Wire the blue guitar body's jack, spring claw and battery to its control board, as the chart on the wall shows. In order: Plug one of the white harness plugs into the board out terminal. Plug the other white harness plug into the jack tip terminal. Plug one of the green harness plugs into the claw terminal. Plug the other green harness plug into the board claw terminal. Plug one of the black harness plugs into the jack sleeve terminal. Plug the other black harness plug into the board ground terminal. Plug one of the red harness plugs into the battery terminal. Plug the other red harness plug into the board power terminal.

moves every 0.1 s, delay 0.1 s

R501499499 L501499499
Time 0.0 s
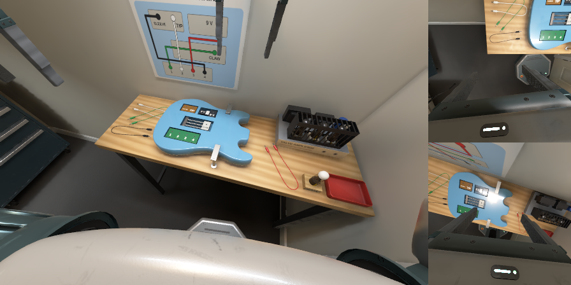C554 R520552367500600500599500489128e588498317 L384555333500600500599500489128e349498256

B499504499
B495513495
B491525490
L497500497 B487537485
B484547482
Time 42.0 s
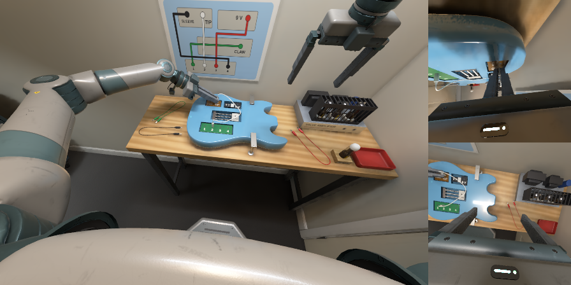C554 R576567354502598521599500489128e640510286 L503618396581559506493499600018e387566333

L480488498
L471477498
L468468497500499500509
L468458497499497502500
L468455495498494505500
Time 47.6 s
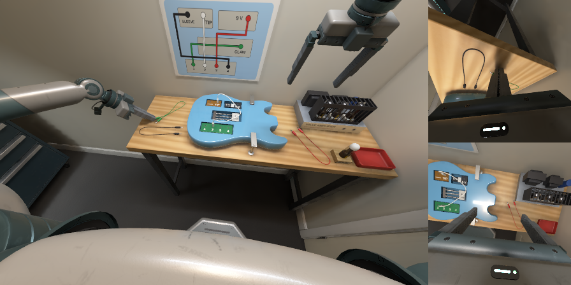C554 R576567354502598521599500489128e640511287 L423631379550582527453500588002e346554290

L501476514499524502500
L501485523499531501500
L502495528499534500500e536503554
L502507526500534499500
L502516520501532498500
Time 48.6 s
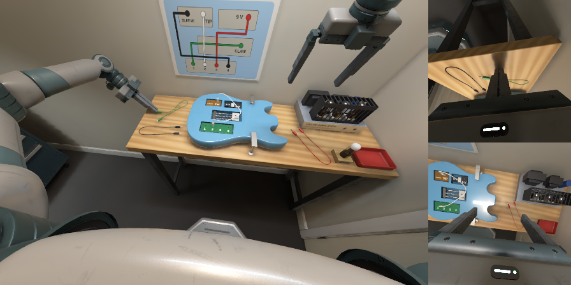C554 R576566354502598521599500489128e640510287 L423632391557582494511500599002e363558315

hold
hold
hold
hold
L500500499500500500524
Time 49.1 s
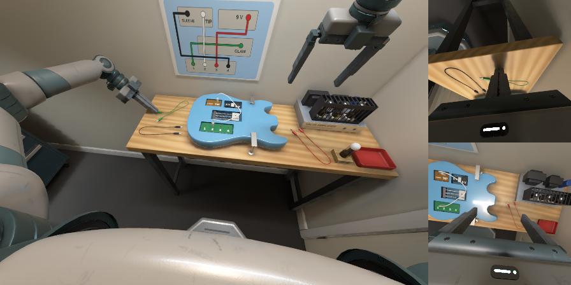C554 R576567354502598521599500489128e640510287 L423632391557582494511500599002e363558315

hold
hold
hold
L500492499500500503500
L499481499501500507500
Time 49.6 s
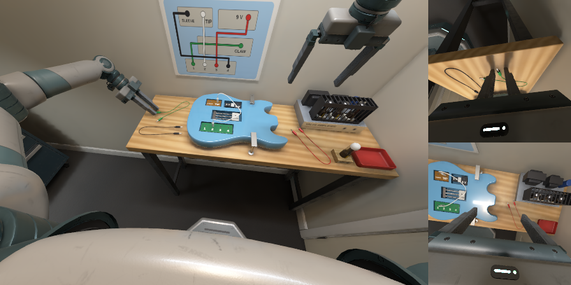C554 R576567354502598521599500489128e640510287 L423632391556582493511500599026e363558315

L500469499502500515500
L500463499503500525500e509459509
L502461499504500533500e517452515
L503463499505500538500
L505468499505500539500
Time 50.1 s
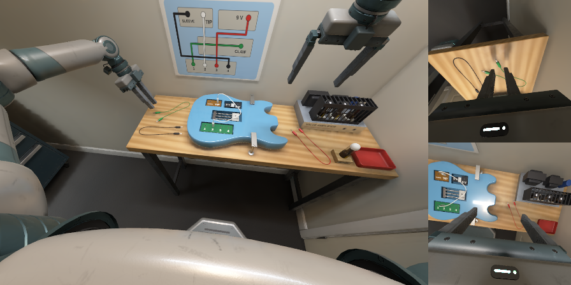C554 R576567354502598521599500489128e640510287 L423620391525597497511501599026e366543318

L506474499506500540500
L507480499505500540500
L507487498505500540500
L506496498505500539500e564480536
L504505499505500539500e569490536
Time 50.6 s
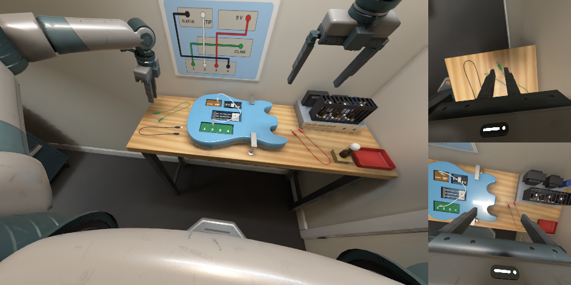C554 R576567354502598521599500489128e640510287 L426613391469595503511501599026e386530331

L502514499505500534500e564501532
L501521499504500525500
L500522499502500515500
L499518499
L499512499
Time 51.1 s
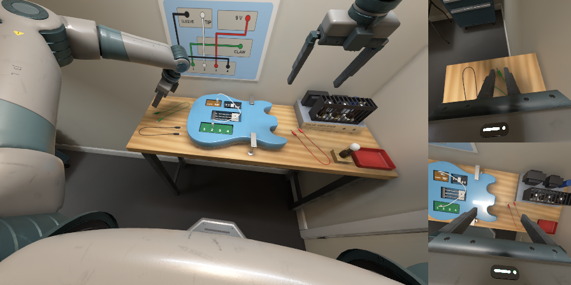C554 R576567354502598521599500489128e640511286 L426620391439579506511500599026e403533340

hold
hold
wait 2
L499500498
hold
hold
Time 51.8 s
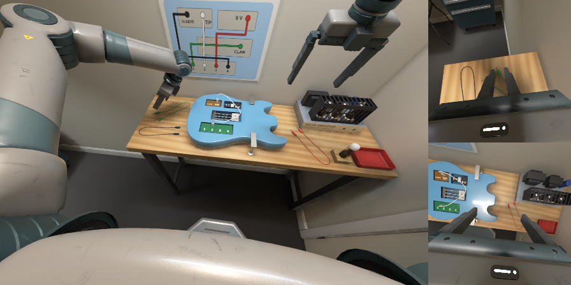C554 R576567354502598521599500489128e640511286 L426622391439579506511500599026e404534341

L500499499
hold
L498502499501494498500
L494507498501482495500
L492516498501475493500
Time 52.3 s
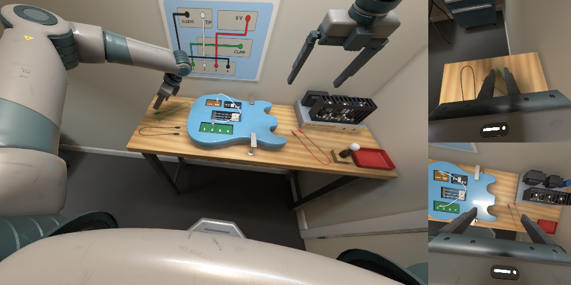C554 R576567354502598521599500489128e640511287 L425623390440580503504500600026e403535341

L493525498501476493500e502523504
L496528498501483495500e504521504
L498524498e506515504
L499516498500496499474e504511502
hold
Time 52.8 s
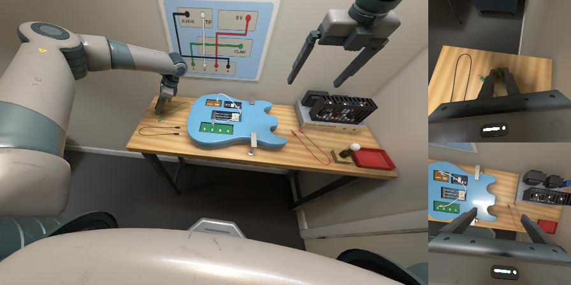C554 R576567354502598521599500489128e640510286 L424633390446584490481500598021e404542342

hold
hold
hold
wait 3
L500486499
L501470499500501498500
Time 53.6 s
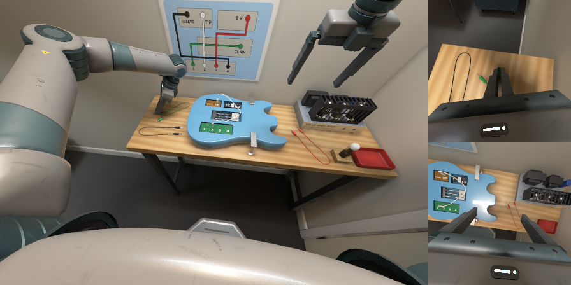C554 R576567354502598521599500489128e640511287 L424633390446584489480500598009e404542342

L507451498498502492500
L514441495495502486500e485471490
L524438493493503481500e486471489
L532439491493504479500e489474490
L541443489494504478500e494479493
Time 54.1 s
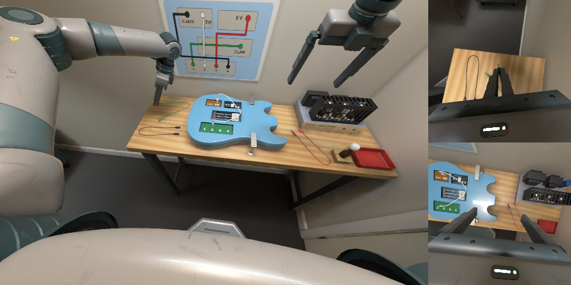C554 R576567354502598521599500489128e640511287 L429613389460591487484507598009e398530338

L548448487494505478500e498483495
L555454484495505479500e503488498
L559460481495504480500e507490500
L563467479496504481500
L566472479497504482500
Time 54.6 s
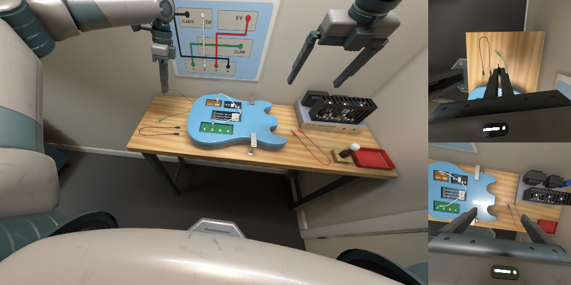C554 R576567354502598521599500489128e640510287 L450593383488598482494517598009e398524336

L567478477497504482500
L568481477497503483500
L569485476498503483500e518503508
L570488476498503483500e517504507
L569491476499503483500e518506508
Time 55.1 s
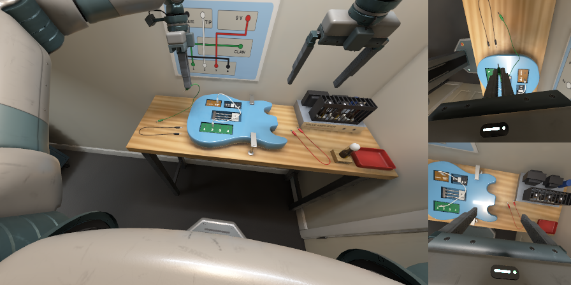C554 R576567354502598521599500489128e640510287 L479585375510597479504521598009e404524339

L570493476499504483500e519510509
L570496476499504482500e520514510
L570499477500504482500
L570502478500503480500
L570506479500503479500
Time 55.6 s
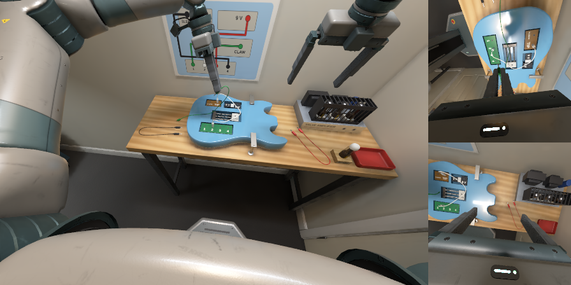C554 R576567354502598521599500489128e640511287 L508584366532592477515519597009e412529342

L568512483501504475500
L562519489502504471500e504552508
L539528502503504467500e484567502
L512534516504503467500
L484539527504502473500
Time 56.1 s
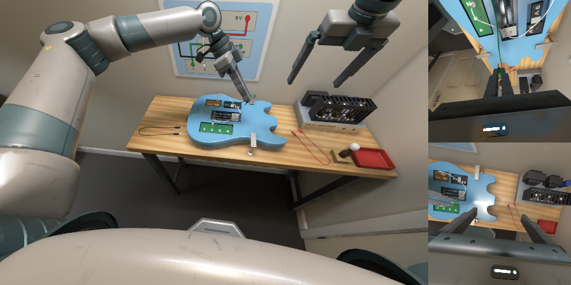C554 R576568354502598521599500489128e639511287 L533591362562575476526509596009e410550345

L469541531503500482500
L470539524502500491500
L479534515
L489526507
L495517503
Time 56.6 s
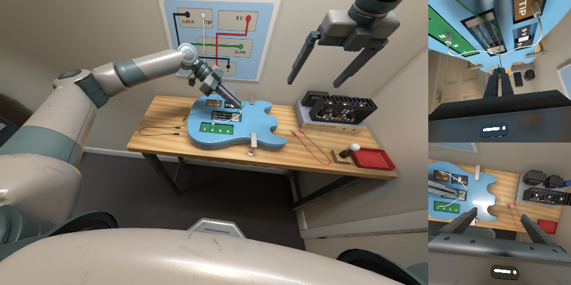C554 R576567354502598521599500489128e640511286 L524607372576561477528500596009e401569340

L498509500
L499504499
hold
L500500499
hold
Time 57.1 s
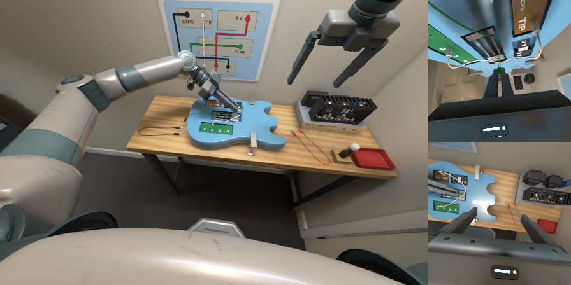C554 R576567354502598521599500489128e640511287 L523610372576561477528500596009e401570340

hold
hold
hold
L498499499
hold
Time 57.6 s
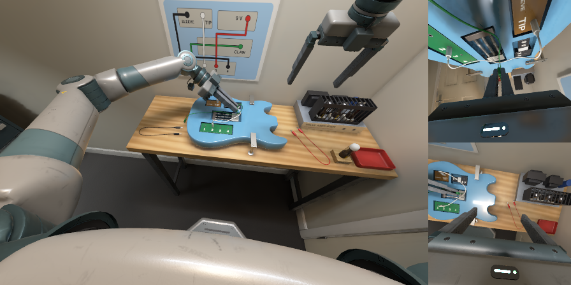C554 R576568354502598521599500489128e640511287 L523610372576561477528500596009e401570340

hold
hold
hold
L500500499500489500500
L500500499500479500500e476488492
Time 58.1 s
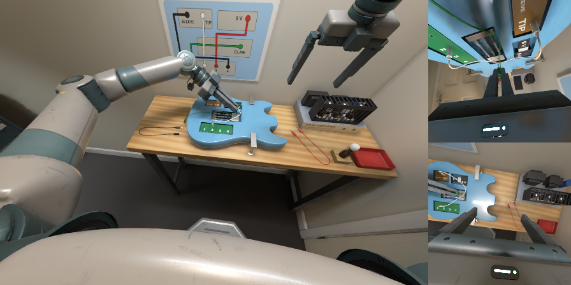C554 R576568354502598521599500489128e640511286 L523611373576561479526500597009e400570339

L499499498501471500500
L498497498501470499500e475465493
L499497497500477499500
L500497498499485499500e493473499
L500499498499491499500
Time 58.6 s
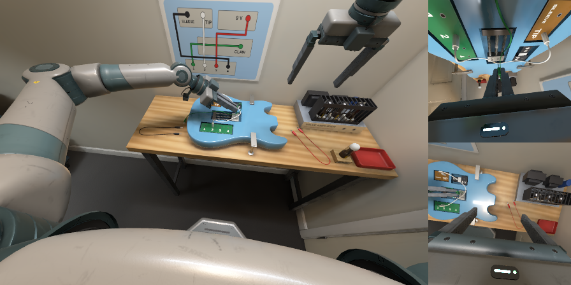C554 R576567354502598521599500489128e640511287 L523610372579561508491500600009e391558337

L503499497e504479503
Re499501502 L512499488499498499500e516458508
L515499485499498499500e529432510
L507500491499496500500e538412507
L491499505500492501500e540406499
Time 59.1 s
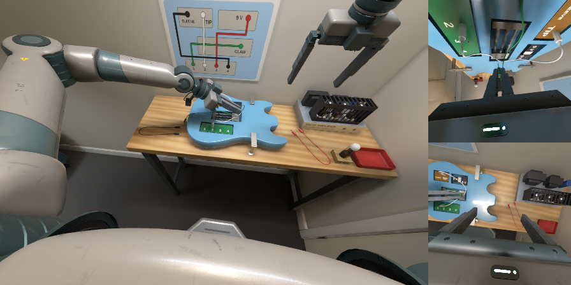C554 R576567354502598521599500489128e640510287 L527610369579560511485502599009e398537339

L487499509501492502500
L489500506501492502500
L493500502500493501500
L495498503501493501500e534464495
L496498502501492500500e522480497
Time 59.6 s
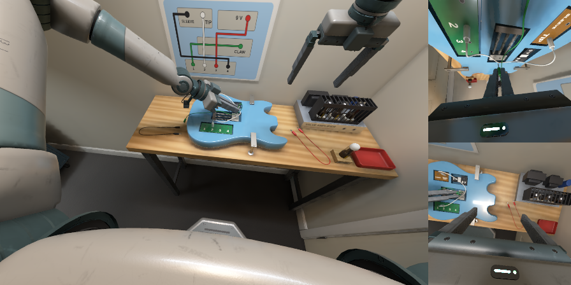C554 R576567354502598521599500489128e640511287 L523610372577561519475501597009e414509337

L498498501501491500500e514489498
L498499500500490500500e508496500
L498500500500490501500e507497500
L498500499500492501500
L499500499500494501500
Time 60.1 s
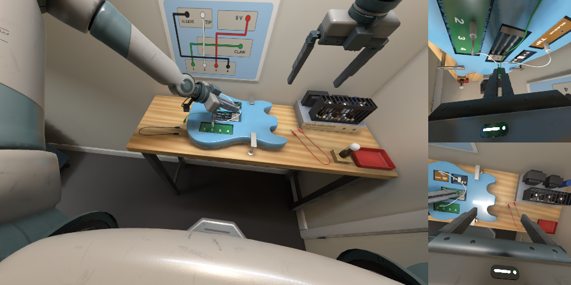C554 R576567354502598521599500489128e640511287 L523610372574561530463500593009e420505336

L499500499
R499499499
L499499499
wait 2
L499500499
L498504499
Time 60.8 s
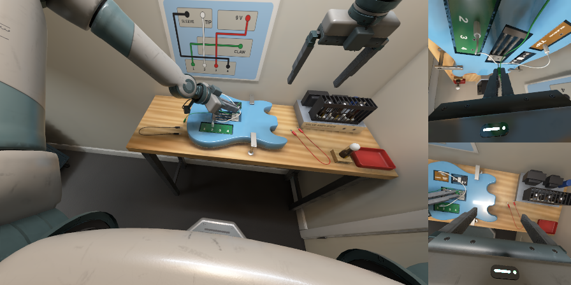C554 R576567354502598521599500489128e640510287 L523610372572561532460500592009e421503336

L498509499
L498512499
L498512499500501500500e497515507
L499510499e497513506
L499508499e498511505
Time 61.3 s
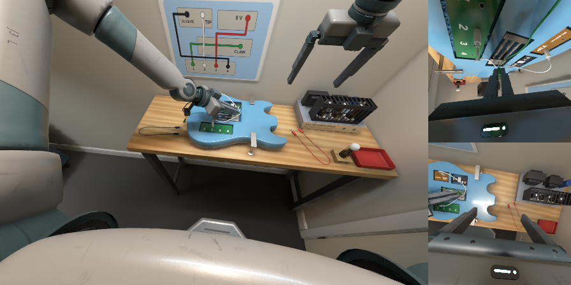C554 R576567354502598521599500489128e640510287 L522614372572561531460500592009e421507337

Le500509504
hold
hold
hold
L498501499
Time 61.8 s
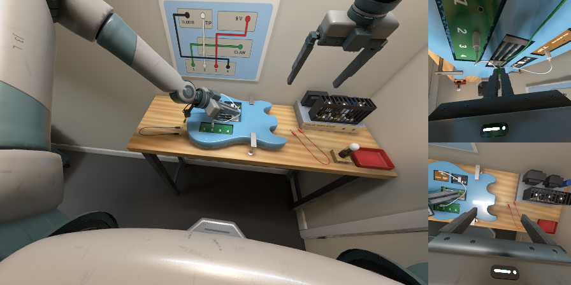C554 R576568354502598521599500489128e640511287 L523615373574560532461500592009e419509338

L498496499
L497497499
L497500499
L498503498
L498506498
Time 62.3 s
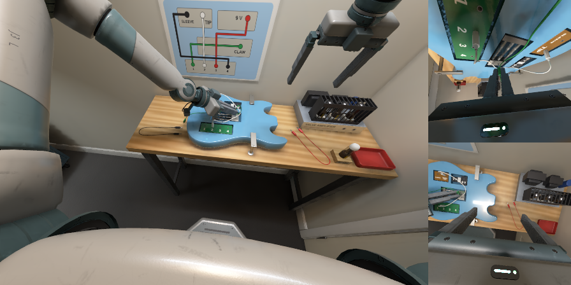C554 R576568354502598521599500489128e640511287 L522614372573561531461500592009e420508337

hold
hold
hold
hold
hold
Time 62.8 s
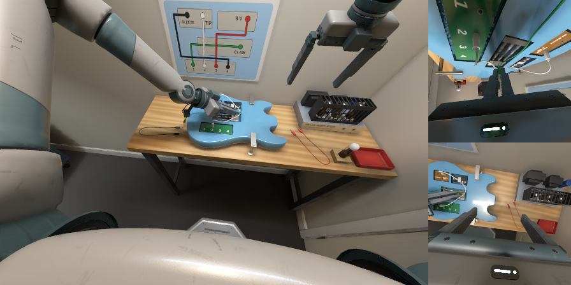C554 R576568354502598521599500489128e640511287 L522615373574560532461500592009e419509338

L499500498
L499496498
L499497499501499498500
L500500499503499493500
L500504499504499491500
L500507499504500491500
